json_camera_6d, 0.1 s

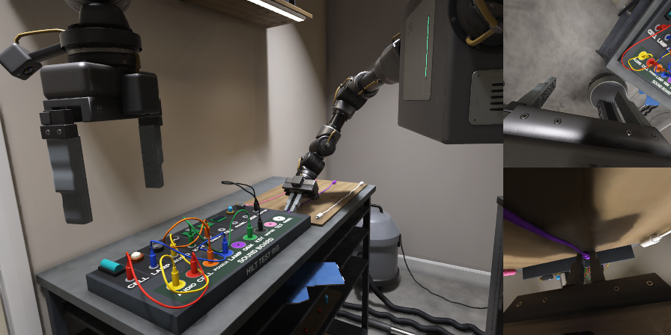R 125 139 1042, -44 71 -55, 82 6 -57, 11. L -133 24 331, 5 98 19, 25 -20 95, 110. Base. Camera 364, -5 -98 -19
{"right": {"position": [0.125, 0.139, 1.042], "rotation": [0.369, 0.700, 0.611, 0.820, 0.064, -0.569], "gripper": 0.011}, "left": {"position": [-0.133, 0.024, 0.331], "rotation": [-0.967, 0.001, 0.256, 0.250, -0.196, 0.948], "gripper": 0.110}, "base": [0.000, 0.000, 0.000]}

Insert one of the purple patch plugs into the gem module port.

{"right": {"position": [0.125, 0.135, 1.042], "rotation": [0.370, 0.700, 0.611, 0.820, 0.063, -0.569], "gripper": 0.000}, "left": {"position": [-0.134, 0.024, 0.331], "rotation": [-0.967, 0.001, 0.256, 0.250, -0.196, 0.948], "gripper": 0.110}, "base": [0.000, 0.000, 0.000]}
